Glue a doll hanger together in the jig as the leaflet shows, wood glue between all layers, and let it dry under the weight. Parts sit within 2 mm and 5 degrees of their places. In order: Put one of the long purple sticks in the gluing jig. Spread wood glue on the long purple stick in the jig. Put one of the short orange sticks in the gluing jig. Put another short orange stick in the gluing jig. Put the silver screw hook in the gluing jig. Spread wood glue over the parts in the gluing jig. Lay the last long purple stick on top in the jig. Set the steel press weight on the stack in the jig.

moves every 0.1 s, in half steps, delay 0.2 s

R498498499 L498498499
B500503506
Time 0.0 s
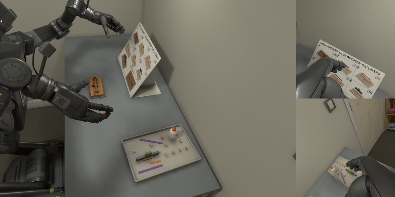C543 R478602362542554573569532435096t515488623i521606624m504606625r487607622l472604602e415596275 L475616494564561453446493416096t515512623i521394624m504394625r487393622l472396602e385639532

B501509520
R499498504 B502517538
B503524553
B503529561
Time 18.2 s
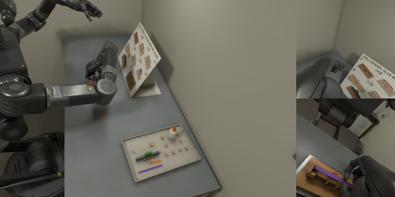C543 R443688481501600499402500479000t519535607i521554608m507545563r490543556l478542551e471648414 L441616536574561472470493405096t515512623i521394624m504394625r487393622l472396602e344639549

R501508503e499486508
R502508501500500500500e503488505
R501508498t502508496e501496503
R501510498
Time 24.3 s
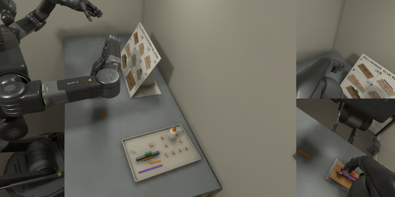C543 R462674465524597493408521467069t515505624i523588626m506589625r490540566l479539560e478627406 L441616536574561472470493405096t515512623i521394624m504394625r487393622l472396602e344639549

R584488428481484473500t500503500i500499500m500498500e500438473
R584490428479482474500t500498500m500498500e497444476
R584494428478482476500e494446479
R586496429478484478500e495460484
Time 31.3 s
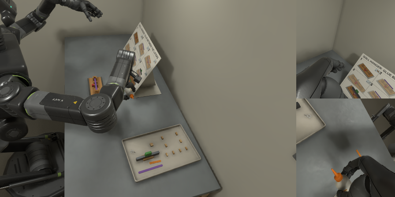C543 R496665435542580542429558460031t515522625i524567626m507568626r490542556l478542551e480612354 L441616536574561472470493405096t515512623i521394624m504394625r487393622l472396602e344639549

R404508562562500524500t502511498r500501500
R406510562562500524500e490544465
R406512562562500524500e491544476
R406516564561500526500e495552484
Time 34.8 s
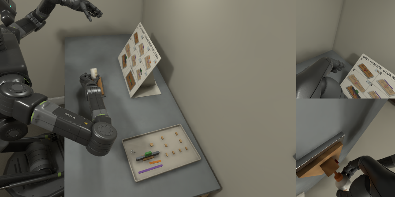C543 R444680478523507597408535519031t516522625i524567626m506568626r490543556l478542551e478651355 L441616536574561472470493405096t515512623i521394624m504394625r487393622l472396602e344639549

R493498521
R493498521
R491496520
R491498520
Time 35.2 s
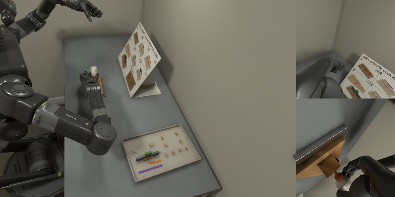C543 R442680483523508597408535519031t516522625i524567626m506568626r490543556l478542551e477656359 L441616536574561472470493405096t515512623i521394624m504394625r487393622l472396602e344639549

R491498520
R491498520
R491498520
R492496518
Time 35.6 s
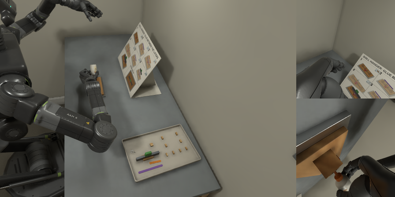C543 R441680487523507597408535519031t516522625i524567626m506568626r490543556l478542551e477659364 L441616536574561472470493405096t515512623i521394624m504394625r487393622l472396602e344639549

R492496518
R494492511
R496486505
R501474496
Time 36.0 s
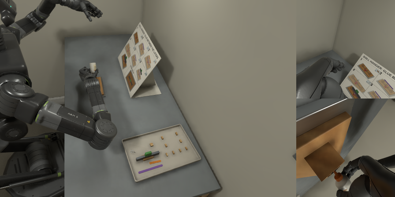C543 R440680492523507597408535519031t516522625i524567626m506568626r490543556l478542551e476662368 L441616536574561472470493405096t515512623i521394624m504394625r487393622l472396602e344639549

R501468490
R501476490
R500490494
hold
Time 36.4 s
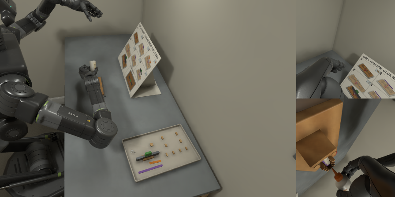C543 R439677492523507597408535519031t516522625i524567626m506568626r490543556l478542551e476661369 L441616536574561472470493405096t515512623i521394624m504394625r487393622l472396602e344639549

hold
hold
R511484487492500498500
R528472473483498493500
R553464454468498488500e530406472
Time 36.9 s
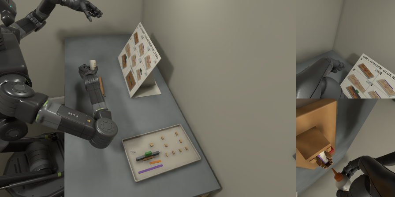C543 R440675491523507597408535519031t516522625i524567626m506568626r490543556l478542551e477660368 L441616536574561472470493405096t515512623i521394624m504394625r487393622l472396602e344639549

R572468439459500485500e524400464
R580472429453500483500
R582476428451498482500
R582480430449498481500
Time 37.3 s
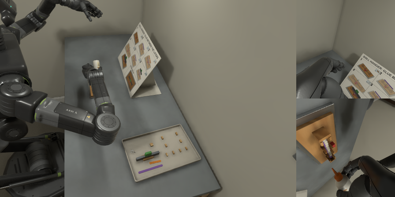C543 R447671485523521595410542513031t516522625i524567626m506568626r490543556l478542551e481645363 L441616536574561472470493405096t515512623i521394624m504394625r487393622l472396602e344639549

R584482430449498481500
R584486430449498481500
R584488430449500481500e501446509
R584490430448500479500
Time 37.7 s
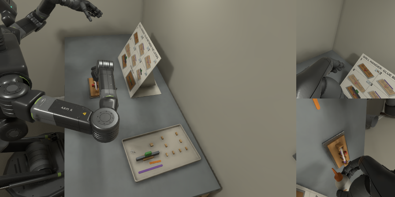C543 R463668471527547584416555496031t516522625i524567626m506568626r490543556l478542551e482631358 L441616536574561472470493405096t515512623i521394624m504394625r487393622l472396602e344639549

R583490432448500479500
R583494432447500481500
R583496432449500481500
R584498430448500479500e502468528
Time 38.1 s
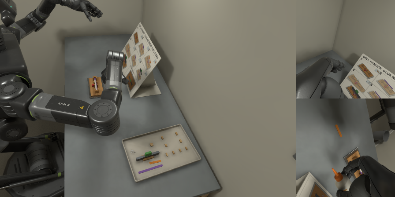C543 R482667454534571561425560472031t516522625i524567626m506568626r490543556l478542551e483622359 L441616536574561472470493405096t515512623i521394624m504394625r487393622l472396602e344639549

R583500432448500479500e501470530
R582500434448500479500e501472536
R583502432448500479500
R583504432448498479500e500478538
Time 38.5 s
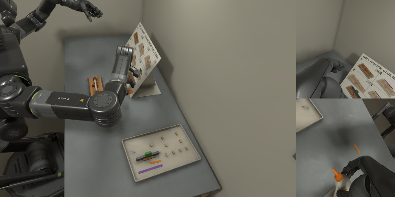C543 R499667440544583535433556451031t516522625i524567626m506568626r490543556l478542551e483616364 L441616536574561472470493405096t515512623i521394624m504394625r487393622l472396602e344639549

R582508434449498481500e496464539
R583508432450500480500e496464545
R581510432450500480500e498482546
R581512432448498479500e500502544
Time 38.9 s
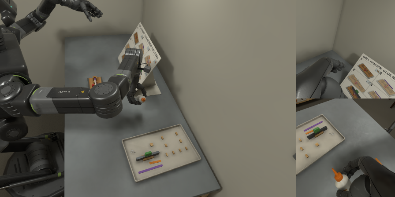C543 R514668428553584510439546435031t516522625i524567626m506568626r490543556l478542551e483611370 L441616536574561472470493405096t515512623i521394624m504394625r487393622l472396602e344639549

R583516432448498479500
R583522432448498479500
R581526432450498480500
R578532433452498480500
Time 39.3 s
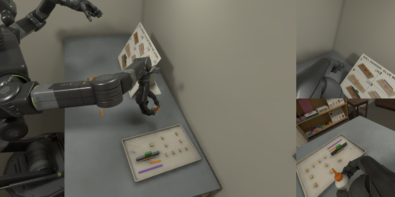C543 R532670411564574479445526421031t516522625i524567626m506568626r490543556l478542551e482610378 L441616536574561472470493405096t515512623i521394624m504394625r487393622l472396602e344639549

R575540436454498481500
R555544453465498484500
R535540469476498490500
R515524486487498494500
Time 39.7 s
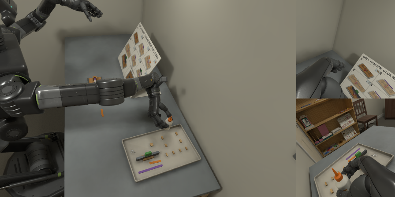C543 R549676397572555458447505415031t516522625i524567626m506568626r490543556l478542551e483619386 L441616536574561472470493405096t515512623i521394624m504394625r487393622l472396602e344639549

R504510495
hold
hold
hold
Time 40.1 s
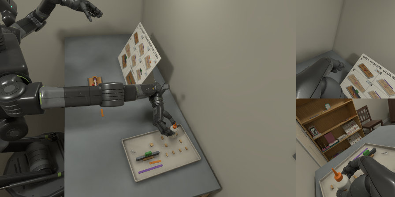C543 R554682393575546453448498415031t516522625i524567626m506568626r490543556l478542551e483626390 L441616536574561472470493405096t515512623i521394624m504394625r487393622l472396602e344639549

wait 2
R499502497502500501500
R499506497
R499508497504502501500
R499508497
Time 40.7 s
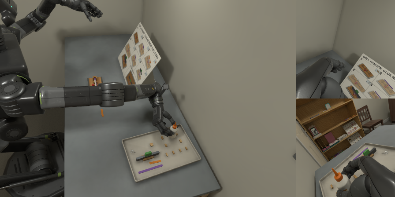C543 R554682393575547454448498414031t516522625i524567626m506568626r490543556l478542551e483627390 L441616536574561472470493405096t515512623i521394624m504394625r487393622l472396602e344639549

R499508497502500501500
R499508497
R498508499
R498508499
